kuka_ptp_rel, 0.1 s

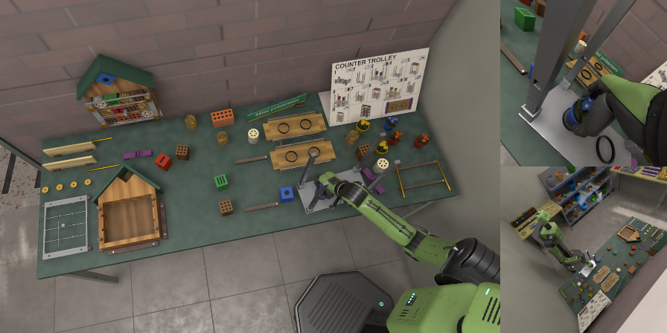R joints 2 16 110 -78 26, 487 -271 84, 0 -1 -100, 93 -37 0, 45, tips 15 15 124, 24 75 125, 7 75 125, -10 37 59. Torso joints 747. Base. Camera 434 250 1381, 25 -29 -92, -78 -63 -1

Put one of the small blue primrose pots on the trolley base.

PTP_REL {A1 -0.06, A2 -0.06, A3 0.10, A4 -0.03, A5 -0.02}
GRIP(59.6)
SET_thumb({thumb_x -0.1, thumb_y -1.5, thumb_z -0.5})
SET_middle({middle_x 0.5, middle_y 1.0, middle_z 0.5})
